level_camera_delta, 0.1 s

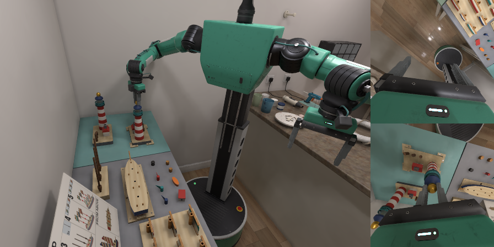R -250 500 1081, -1 100 0, 69 0 -72, 23. L 394 331 453, 0 100 0, -82 0 57, 110. Base. Camera 782, 4 50 86, 100 -7 0

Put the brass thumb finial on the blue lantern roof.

R500502500499533499490 L500500500 B500500500
